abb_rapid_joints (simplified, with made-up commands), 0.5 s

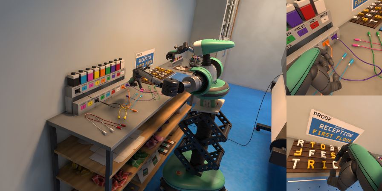R joints 47 83 -11 127 64 -83 65, 490 -339 228, 24 11 -96, 89 -42 17, 12, tips 17 28 107, 17 66 108, 6 43 75, -10 41 66, -22 39 60. L joints 123 78 -111 110 114 -51 8, 494 234 121, -18 -37 -91, -91 41 2, 13, tips 17 -28 106, 18 -67 108, 6 -44 74, -9 -40 66, -21 -39 60. Torso joints 206. Base. Camera -280 1702 756, 41 -83 -39, -88 -47 9
T_ROB_R: MoveAbsJ [46.9,83.4,-11.4,127.3,63.9,-83.0,64.8], v10, fine, tool0;
T_ROB_R: g_MoveTo 12.1;
T_ROB_R: Set_thumb [17.1,27.6,106.6];
T_ROB_R: Set_index [17.3,66.2,107.9];
T_ROB_R: Set_middle [6.0,43.2,74.7];
T_ROB_R: Set_ring [-9.7,40.5,66.2];
T_ROB_R: Set_little [-21.5,38.9,59.7];
T_ROB_L: MoveAbsJ [122.9,78.4,-111.4,109.9,113.8,-51.1,8.1], v10, fine, tool0;
T_ROB_L: g_MoveTo 12.6;
T_ROB_L: Set_thumb [17.4,-27.5,106.4];
T_ROB_L: Set_index [17.6,-66.8,107.9];
T_ROB_L: Set_middle [5.9,-43.5,74.4];
T_ROB_L: Set_ring [-9.5,-40.1,66.5];
T_ROB_L: Set_little [-21.4,-38.9,59.8];
Set_torso [206.3];
Set_base [0.0,0.0,0.0];

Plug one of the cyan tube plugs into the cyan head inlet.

T_ROB_R: MoveAbsJ [47.6,83.4,-11.8,127.3,64.0,-83.2,64.8], v10, fine, tool0;
T_ROB_R: Set_thumb [17.1,27.5,106.6];
T_ROB_R: Set_index [16.8,66.6,107.6];
T_ROB_R: Set_middle [6.0,43.2,74.8];
T_ROB_R: Set_ring [-9.7,40.8,66.2];
T_ROB_R: Set_little [-20.5,39.0,59.7];
T_ROB_L: MoveAbsJ [119.8,70.5,-118.5,124.3,62.7,-41.6,78.4], v200, fine, tool0;
T_ROB_L: Set_thumb [17.5,-26.9,106.8];
T_ROB_L: Set_index [17.3,-66.1,107.4];
T_ROB_L: Set_middle [5.9,-43.6,74.7];
T_ROB_L: Set_ring [-9.5,-40.1,66.6];
T_ROB_L: Set_little [-20.5,-39.0,59.8];
Set_torso [205.2];
Set_base [0.0,-0.1,0.0];
